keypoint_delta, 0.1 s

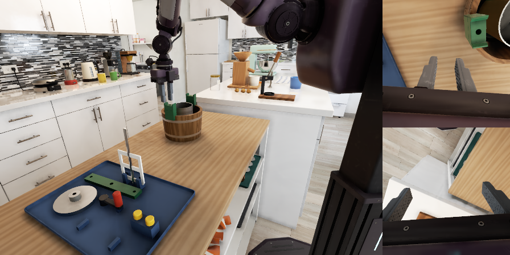R 476 14 908, 0 100 0, -100 0 -6, 110. L -109 202 814, -1 100 1, 69 0 72, 27. Base. Camera 440, -1 38 92, 100 3 0

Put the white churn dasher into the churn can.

R500500500499500500499500500 L480497452505500499494499498 B500500500
